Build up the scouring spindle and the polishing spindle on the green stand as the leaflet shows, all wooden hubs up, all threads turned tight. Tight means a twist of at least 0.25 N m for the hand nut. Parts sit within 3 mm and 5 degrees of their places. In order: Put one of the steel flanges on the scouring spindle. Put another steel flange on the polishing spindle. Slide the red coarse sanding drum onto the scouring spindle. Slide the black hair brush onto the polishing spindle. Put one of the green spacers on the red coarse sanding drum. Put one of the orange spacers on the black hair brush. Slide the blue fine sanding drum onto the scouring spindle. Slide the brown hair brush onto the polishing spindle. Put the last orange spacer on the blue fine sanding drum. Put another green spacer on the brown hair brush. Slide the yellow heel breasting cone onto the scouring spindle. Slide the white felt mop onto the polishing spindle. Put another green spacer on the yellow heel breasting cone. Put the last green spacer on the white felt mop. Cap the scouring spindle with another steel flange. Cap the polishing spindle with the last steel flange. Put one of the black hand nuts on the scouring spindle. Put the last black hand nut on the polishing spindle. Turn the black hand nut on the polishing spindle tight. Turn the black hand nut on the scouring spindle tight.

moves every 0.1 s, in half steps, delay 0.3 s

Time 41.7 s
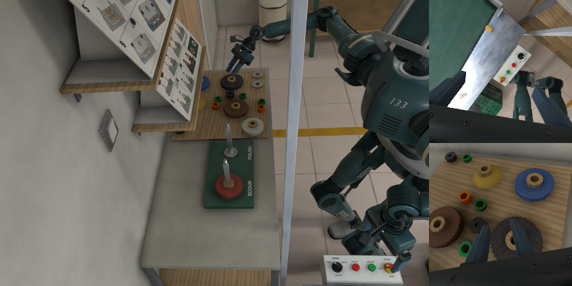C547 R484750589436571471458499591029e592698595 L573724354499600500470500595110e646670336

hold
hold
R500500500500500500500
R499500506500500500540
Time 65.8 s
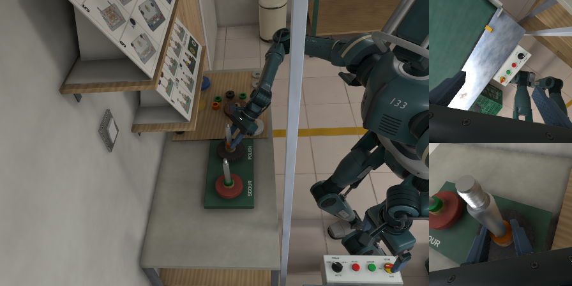C547 R479755483438570465451500587034e544703570 L573724354499600500470500595110e646670336

hold
hold
hold
R515480507
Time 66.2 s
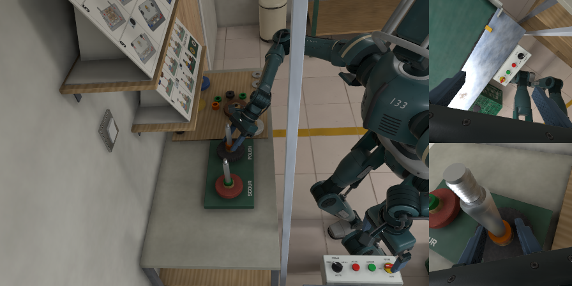C547 R479756483438571466451500587048e544703569 L573724354499600500470500595110e646670336

R531460517
R543440532
R550428545
R543428562500502500500
R527438581500506500500
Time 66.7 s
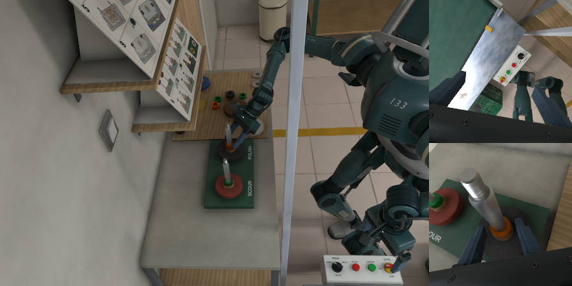C547 R482752485438571466451500587048e546702572 L573724354499600500470500595110e646670336

R502462595500508500500
R481484605500508500500
R466502607500510500500
R459512605500510500503
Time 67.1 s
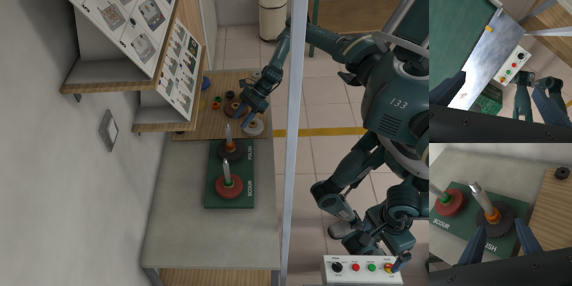C547 R491737499437571467453500588048e560696583 L573724354499600500470500595110e646670336

R455518602500510500500
R453520600500510500500
R453522600500512500500
R451524600500512500500
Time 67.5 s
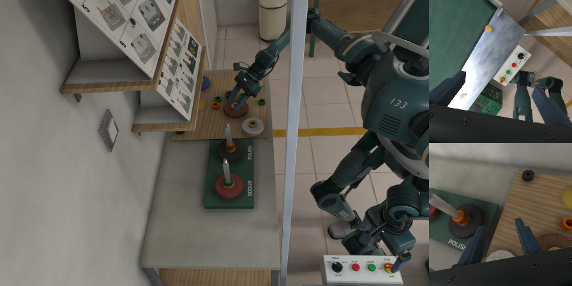C547 R484736521435571471459500591049e573695590 L573724354499600500470500595110e646670336

R451522600500512500500
R451520600500514500503
R455514602502518500500
R457510605502520500500
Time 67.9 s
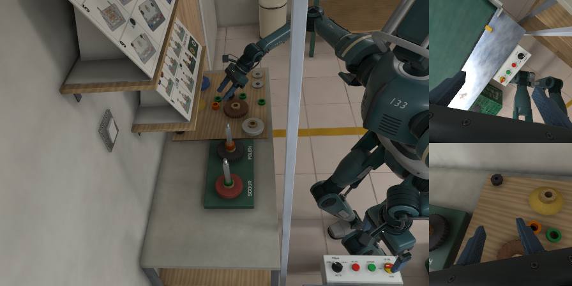C547 R473741543433571476467500594051e576694591 L573724354499600500470500595110e646670336

R457504605500522500500
R455500604500522500500
R453502604502520500500e463502483 Le500500500
R451508600502516500500
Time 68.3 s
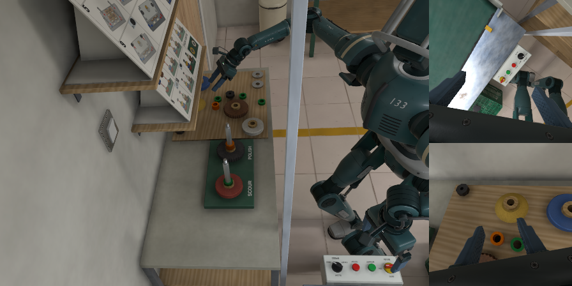C547 R463744566431571485479500598054e574695590 L573724354499600500470500595110e646670336

R450516590502512502500
R455530580502508500500
R465538559
R479544532500502500500
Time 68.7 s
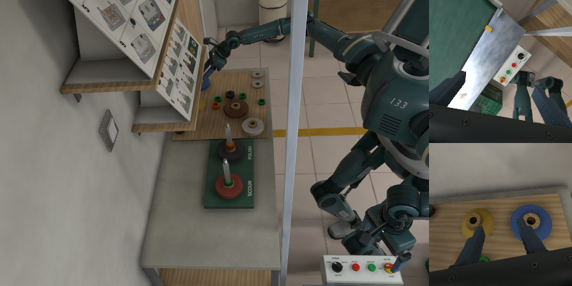C547 R452745588430571495493500600054e565696587 L573724354499600500470500595110e646670336

R491532513
hold
hold
hold
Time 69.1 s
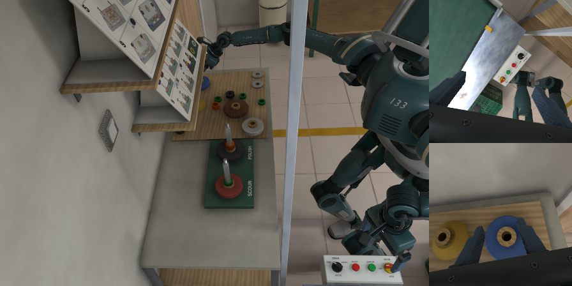C547 R445753601430571497496500600054e554701578 L573724354499600500470500595110e646670336

hold
R502504500500506500500
R502508500500512500500
R502510500500514502500
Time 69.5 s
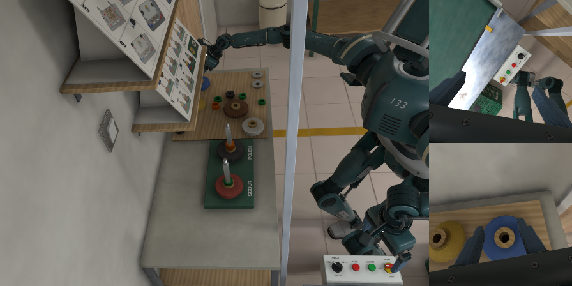C547 R444755601430571498497500600054e553702578 L573724354499600500470500595110e646670336

R502514500500514502500
R502526500
R500534500
R500534500
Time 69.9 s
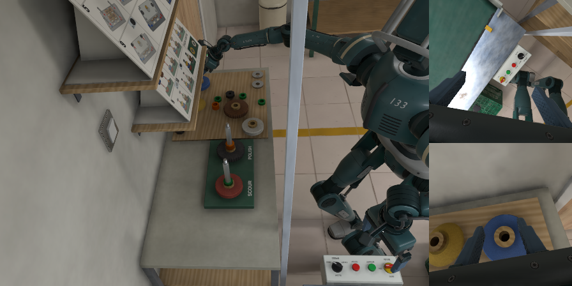C547 R445757602429571504505500600054e554702579 L573724354499600500470500595110e646670336

R500524500
R500512500
R500504500
hold
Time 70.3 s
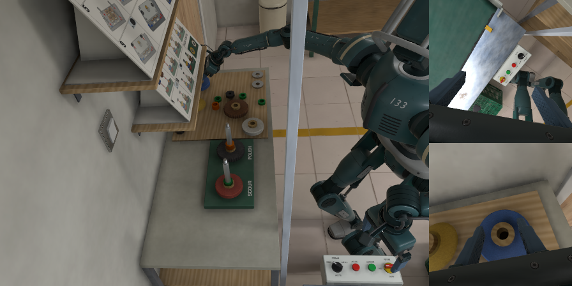C547 R445763601429571505507500600054e553704578 L573724354499600500470500595110e646670336

R500500500500500500460
R500500500500500500460
R500500500500500500460
R500500500500500500461
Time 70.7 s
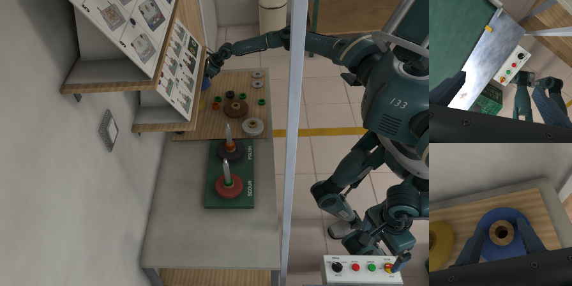C547 R445764602429571505507500600054e553705577 L573724354499600500470500595110e646670336

hold
hold
hold
hold
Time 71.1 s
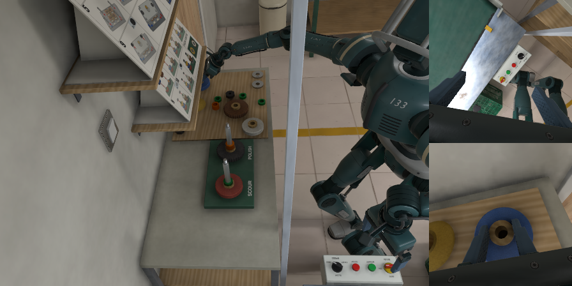C547 R445764602429571505507500600037e553705577 L573724354499600500470500595110e646670336

R507478491
R514456477
R530444455
R544444432
R551446420500496500500
R554446416500490498500
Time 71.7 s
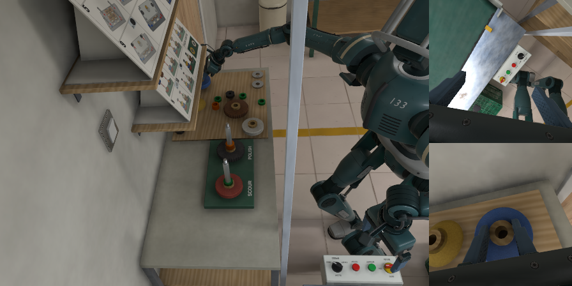C547 R447758598429571505507500600037e556701581 L573724355499600500470500595110e646670336

R551442418498484498500
R545434422498476500500
R533428427498468500500
R522426430498462500500
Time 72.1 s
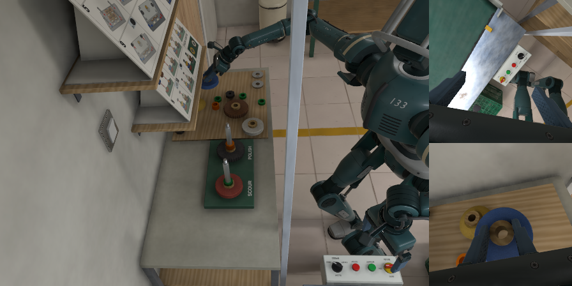C547 R459746581429571502503499600037e570696589 L573724354500600500470500595110e646670336

R511434419500462500500
R507444404500464500500
R506456392500468500500
R506466390500472500500
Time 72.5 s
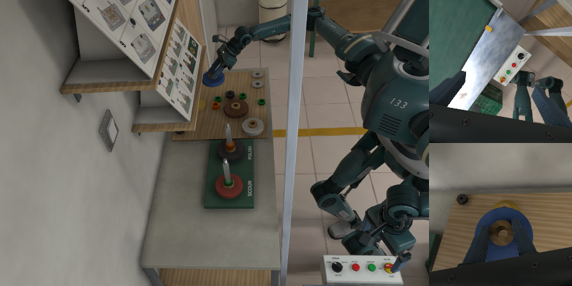C547 R465731566431571485479500598037e577694592 L573724354500600500470500595110e646670336

R504472388498476500500
R506476388498480500500e458490480 Le500500500
R506480386500480500500
R506480388500482500500
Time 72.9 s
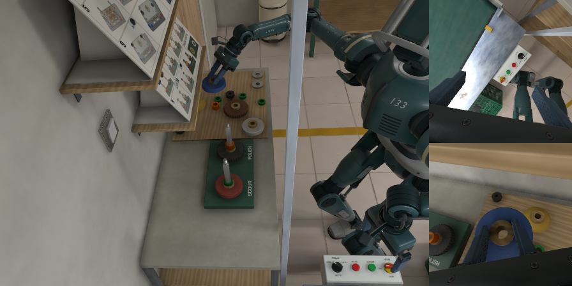C547 R467722542436571471458499591037e572694589 L573724354499600500470500595110e646670336

R508486388500484500500
R508484388500484500500
R506484388498482500500
R506484388498482500500e446486455
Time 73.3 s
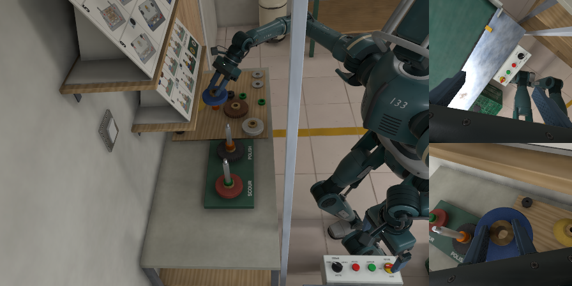C547 R469718518441571462445500584037e562692584 L573724354499600500470500595110e646670336

R508486388500484500500e446480449
R508484388500484502500
R508482388500484500500
R508482388500482500500
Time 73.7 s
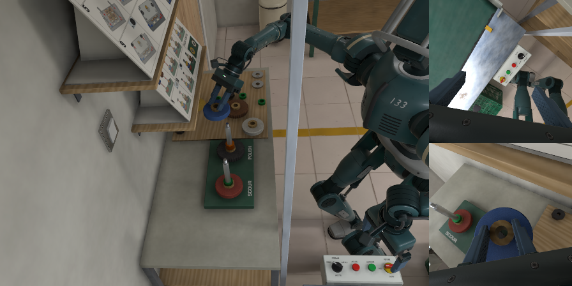C547 R470715493447571454435500576037e550690576 L573724354499600500470500595110e646670336

R508484388500482500500
R510490390498484500500
R514506393498488502500
R513522401500492502500e470494433
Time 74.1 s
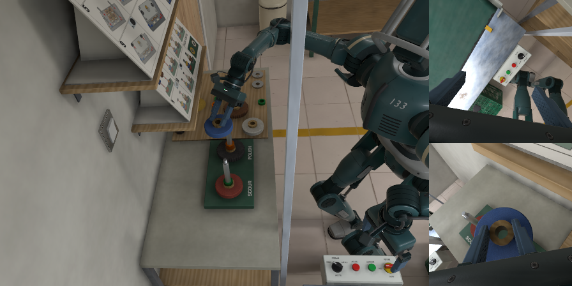C547 R472711468453571448426500567037e538686562 L573724354499600500470500595110e646670336

R511530423e477498444
R509526449
R506518476
hold
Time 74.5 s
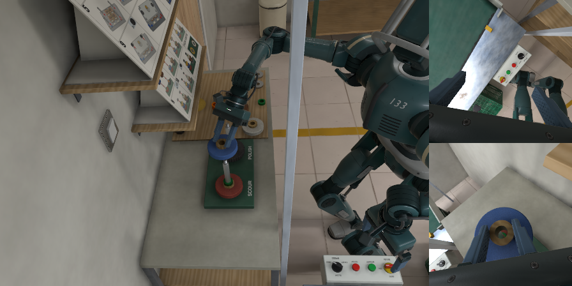C547 R475714445457571444420500561037e530685546 L573724354499600500470500595110e646670336

hold
hold
R500514498
R498528496
R500534498
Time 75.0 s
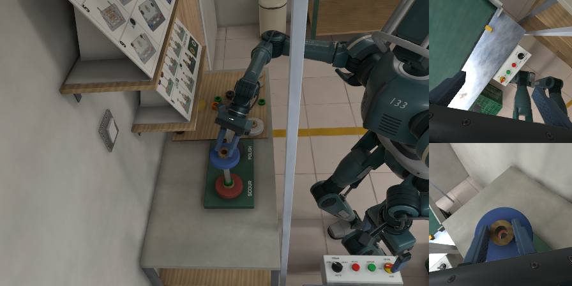C547 R476717441457571444420500561037e528686541 L573724354499600500470500595110e646670336

R500530500
R500538500
R500550500
R502566500
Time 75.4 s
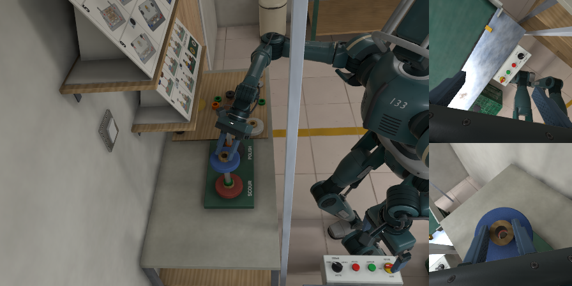C547 R476722440457571444420500561037e528688541 L573724354499600500470500595110e646670336

R500574502
R500572502
R500564502e500524498
R500546500
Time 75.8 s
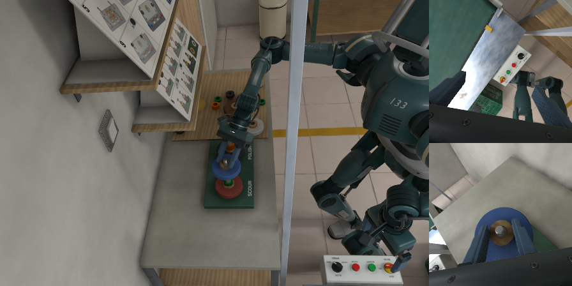C547 R476733440457571444420500561037e528693541 L573724354499600500470500595110e646670336

R500528500500500500518
R500512500
hold
hold
